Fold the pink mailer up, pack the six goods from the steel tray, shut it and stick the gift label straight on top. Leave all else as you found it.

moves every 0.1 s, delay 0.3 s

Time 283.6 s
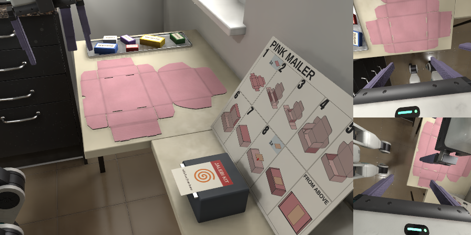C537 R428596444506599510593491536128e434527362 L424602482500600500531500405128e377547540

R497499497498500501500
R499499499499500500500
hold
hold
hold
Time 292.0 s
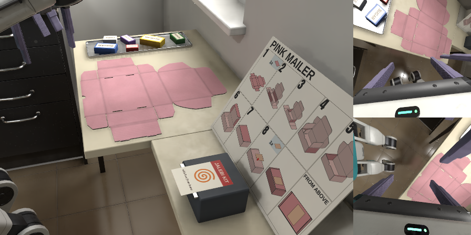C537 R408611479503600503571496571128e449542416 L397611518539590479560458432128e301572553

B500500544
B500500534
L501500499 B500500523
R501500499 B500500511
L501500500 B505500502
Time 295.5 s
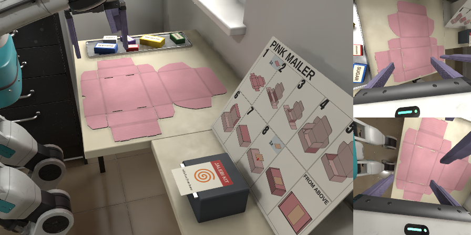C537 R447611480503600502593496535128e457542405 L453611519527590465527458413128e381572591

hold
L500500501
hold
hold
R496510501500500499482 L507517489496501498460
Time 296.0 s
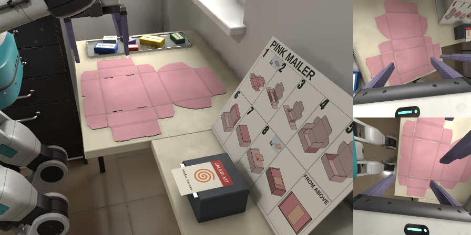C537 R448611473504600501596496528128e453542397 L457611512524590463520458411128e390572588

R492520502 L513534479492502495460
R491523502501501499500 L515541475490502495460
R491522502501501498500 L515539475490502495500
R491522502 L514539476490502494460
R491523503501500499500 L513539477490502494460
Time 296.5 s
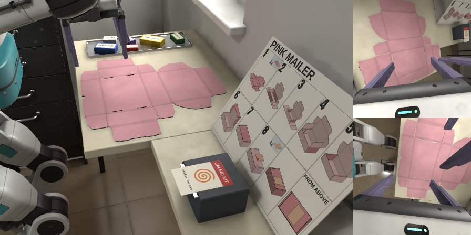C537 R446616473505600501596495529128e454543399 L460619508527587457517452414128e390577588

R491523502501500498500e502506507 L512539481491502494460
R491522501e502505508 L509538484492502495460e495524494
R491522502501500499500e502507509 L504531491495501497463e496517495
R492521502501500499500 L501522497498500498500e496511497
R495512501500500499500 L500516500e498507498
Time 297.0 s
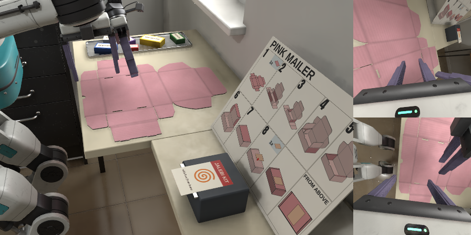C537 R441629475508600502596492527110e455548402 L467641495532574441509436424037e389594584

L500513500
hold
L499511501
hold
hold
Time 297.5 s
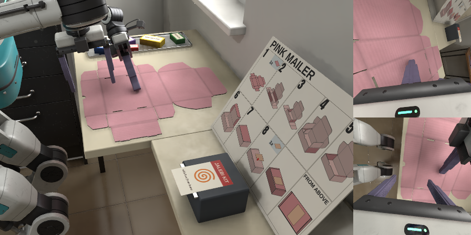C537 R437637476510599503596490527110e456550406 L468650493534569437505431428000e387599583

hold
hold
R502501501
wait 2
R501500500
hold
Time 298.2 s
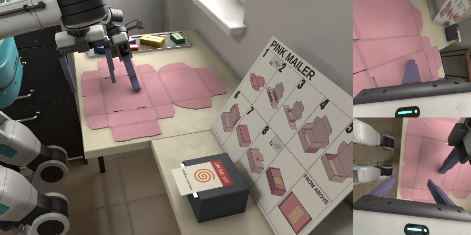C537 R438637476510599503596490527110e456550406 L468650493534569436505431428000e387600583

R500501500
R496504498501500499500 L500509501
R491508497501500497500 L498508500
R489510496501500497500 L493507499
R488509496501500497500 L486507496
R488509496501500497500 L480508494
R487509497501500497500 L478508494
R488509497501500497500 L479508494
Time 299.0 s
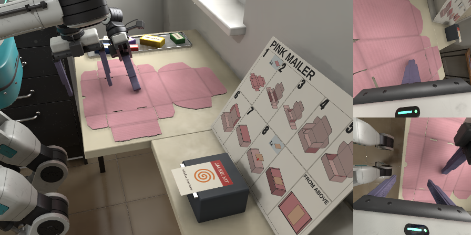C537 R434640474513599504595486527110e457551407 L468650493535569437505431428000e387600583

R489509496500500497500 L480508495
R493506497 L485507496
R498502499500500500500
hold
hold
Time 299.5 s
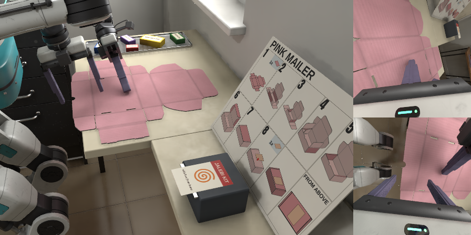C537 R428644472520598506594480527110e457552412 L460650490536569437505431427000e383600586

hold
hold
R500500500
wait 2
R504506502502501494500 L496510499
R508512504503501490500 L496513499
R508516504502501493500 L496516499
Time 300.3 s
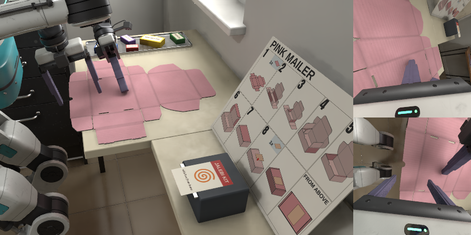C537 R427645472520598506594479527110e457553413 L458650490535569437505431427000e382600586

R508516503 L496518499
R509509503 L496519499
R510500503
R508494502
R506489501500500499460
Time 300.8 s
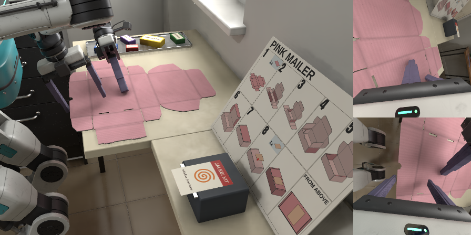C537 R431652474530595508592469525110e457556418 L458650490536568436504431428000e382600586

R500488499500500500460e498488498 L496519499
R495488498500500501460
R498486499499500504500
R509484502498500507460
R520484506501500508462
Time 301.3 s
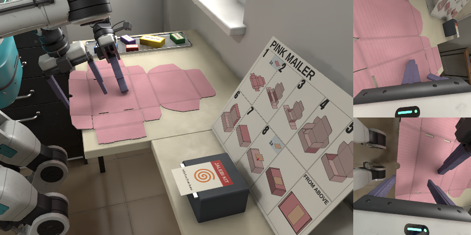C537 R431648474528596508592471525109e456553416 L458650490536568436504430428000e381600586

R525489508504500508500 L495519499502501504500
R531496509507499505500
R533502509509499502500
R530508508509499498500
R526512506508499496500
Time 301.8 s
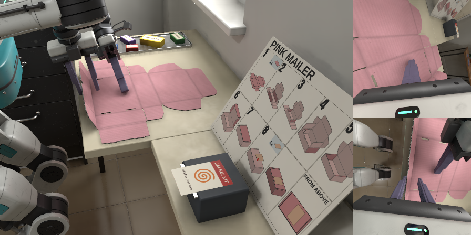C537 R435640475513599509595485526040e457551405 L459650490536568436504430428000e382600586

R517511504
R508505501501500498500 L495518499
R497493498498501500500 L495513499
R490482496496502501500 L496508499
R494475494497508502500e496481501 L497507500
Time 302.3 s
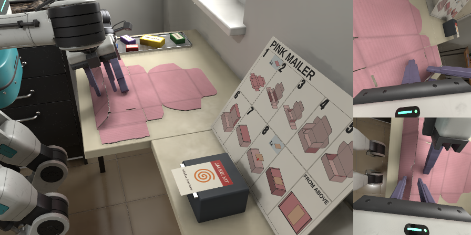C537 R446643478514597522595480526040e457557394 L459650490536568436504430428000e382600586

R503475493499515503540e495482495 L500507501
R513482493500518503500 L506507502
R519490495500518504500 L512507504
R525497496499519504500 L520507507
R528502496499519504500 L525507509
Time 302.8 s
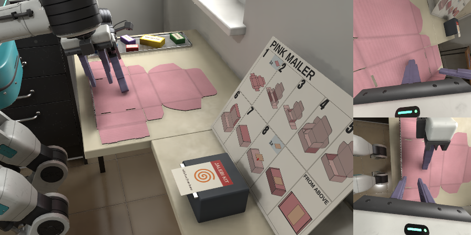C537 R445633475513598516598485511040e455550394 L459650490534569436505431428000e383600586

R529504496500518503500 L531508511e517498491
R530504496500518503500 L531507511
R530503497500518503500 L521507508
R529503497500518503500e501502502
R529503497500518503500e501501504 L503507503
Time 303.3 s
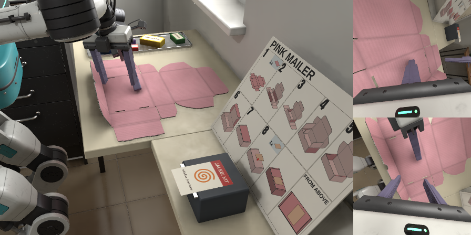C537 R459632473511599511597492475080e455551392 L471650493533569436505431428000e388600583

R530503497500518503500
R530504497500518503500
R529504497500518503500
R529504497499518503500
R529505497499518503500
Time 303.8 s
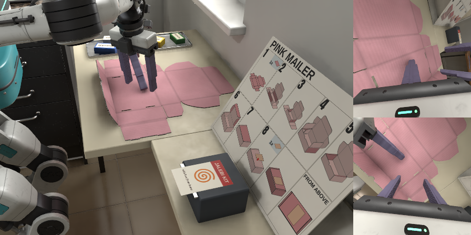C537 R476633471508599508582498443080e456553393 L474650494533570436505431428000e391599581

R526509497500518503500
R524512496500518503500e502506509
R521517495500518503500
R519521495500519503500
R517524495500518503500
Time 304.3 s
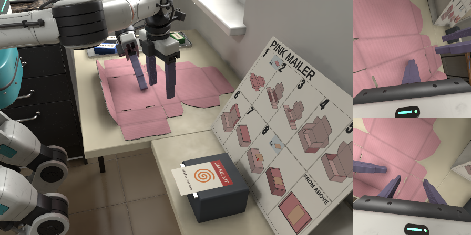C537 R491637469503600505557502418080e457557398 L474650494533570436505431428000e391599581

R515523495500517502500
R509515497500510501500
R503505500500503500500
hold
hold
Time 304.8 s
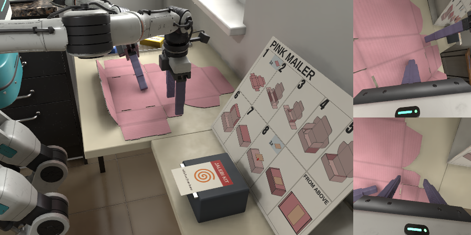C537 R500648466499600505527505404080e459564403 L474650494533570436505431428000e391599581

R500507502500499500500 L501510502
R499513504500498500500 L501513501
R499513504 L500516501
R501509503 L500518500
R501506505 L500519500
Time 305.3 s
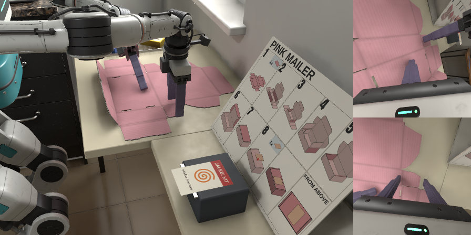C537 R500650467499600505527505404080e459565403 L474650494533569436505431428000e391599581

R499503508
R499503508
R500502505
R500498504
R500493505e500493501
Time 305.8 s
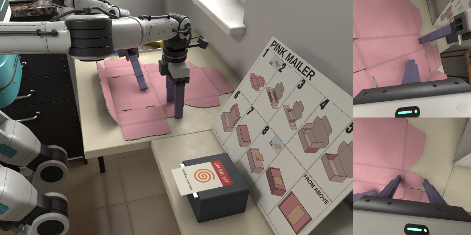C537 R499652469499600503527504404081e459568406 L474651494534569436505430428000e390600581

R500487506
R499484508
R499484509
R499486509502499501500
R502494498506499502500
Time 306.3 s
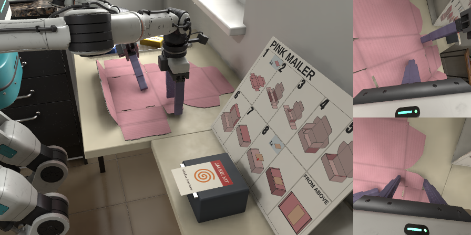C537 R499648469499600503527503404081e459565406 L474651494534569436505430428000e390600581

R505503487511499503500
R505514488511500504500
R502521497509500504500
R500514508507500502500
R498502513505500501490e500500501
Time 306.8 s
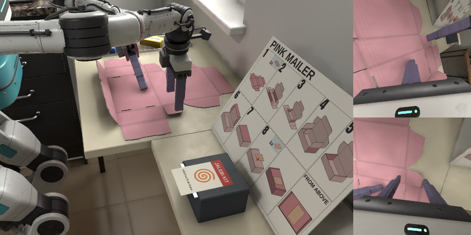C537 R499645467497599514528514405080e458564400 L474650494534569436505430428000e390600581

R498492512501500501500
R497487514498500500474
R496487516494500498500
R495490518492499498460
R497497517488499501460 L500519500
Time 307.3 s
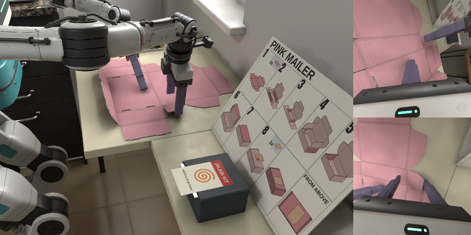C537 R499647470494598520527521406081e458568397 L474650494534569436505431428000e390600581

R503500509486500504476
R504500503491500503500
hold
R502501500
hold
